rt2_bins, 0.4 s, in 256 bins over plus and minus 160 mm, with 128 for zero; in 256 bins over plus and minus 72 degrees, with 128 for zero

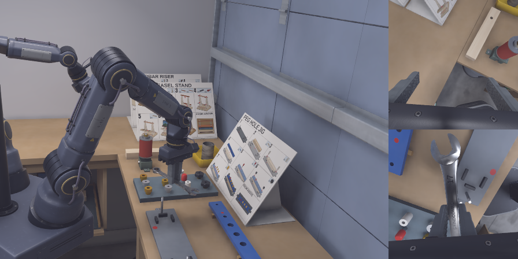R 373 -350 139, 0 1 -100, -99 17 0, 17. L 514 196 259, 48 -14 -86, -27 -96 0, 110. Base. Camera -580 -1051 747, 78 52 -34, 58 -81 7

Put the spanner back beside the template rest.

0 108 46 118 128 129 97 255 128 128 128 128 128 128 0 128 128 128
